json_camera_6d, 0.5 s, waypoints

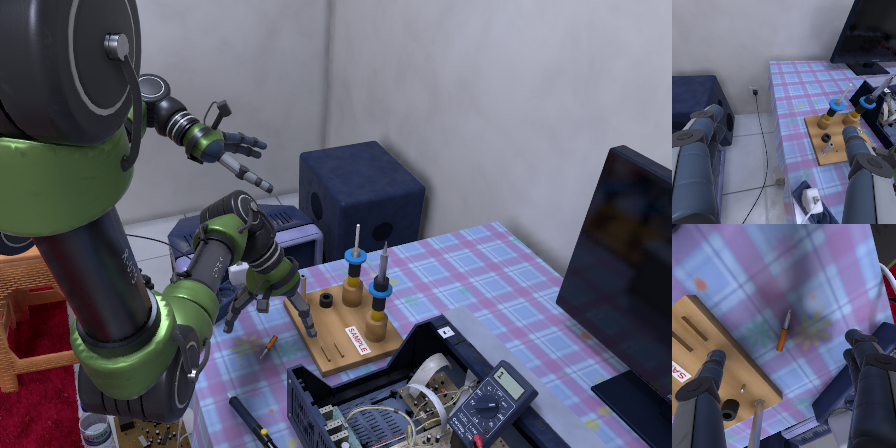R -117 183 1041, -10 82 56, -99 -11 -2, 126, tips 0 -75 146, 12 73 147, -12 74 146. L -143 -110 1112, 82 34 46, 21 56 -80, 126, tips 0 75 146, 12 -74 147, -12 -74 146. Base. Camera 800, 5 -82 -57
{"right": {"position": [-0.117, 0.183, 1.041], "rotation": [-0.042, 0.563, -0.825, -0.994, -0.109, -0.023], "gripper": 0.126, "thumb": [0.000, -0.075, 0.146], "index": [0.012, 0.073, 0.147], "middle": [-0.012, 0.074, 0.146]}, "left": {"position": [-0.143, -0.110, 1.112], "rotation": [0.530, -0.752, -0.391, 0.209, 0.563, -0.800], "gripper": 0.126, "thumb": [0.000, 0.075, 0.146], "index": [0.012, -0.074, 0.147], "middle": [-0.012, -0.074, 0.146]}, "base": [0.000, 0.000, 0.000]}

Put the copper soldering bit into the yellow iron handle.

{"right": {"position": [-0.117, 0.193, 1.049], "rotation": [-0.303, 0.525, -0.796, -0.948, -0.255, 0.192], "gripper": 0.100, "thumb": [0.000, -0.058, 0.145], "index": [0.012, 0.056, 0.146], "middle": [-0.012, 0.055, 0.146]}, "left": {"position": [-0.143, -0.110, 1.112], "rotation": [0.530, -0.752, -0.391, 0.209, 0.563, -0.799], "gripper": 0.126, "thumb": [0.000, 0.075, 0.146], "index": [0.012, -0.074, 0.146], "middle": [-0.012, -0.074, 0.146]}, "base": [0.000, 0.000, 0.000]}
